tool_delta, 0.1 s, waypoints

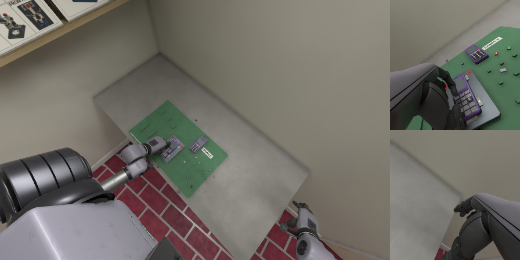R 415 758 -90, 0 100 0, 70 0 71, 96, tips 15 -12 123, 26 105 124, 5 106 125, -16 106 122, -40 102 103. L -174 837 226, 9 100 2, -67 7 -74, 7, tips 15 -30 110, 22 -61 110, 5 -44 74, -11 -40 66, -27 -37 59. Base. Head 45 68. Camera 889, 0 92 38, 100 0 0

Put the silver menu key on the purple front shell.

R500500500500501499500t500500500i500500500m500500500r500500500 L530491488496503546499t500499498i500501500m500500500r500500500l500500500 B500500500 E497500
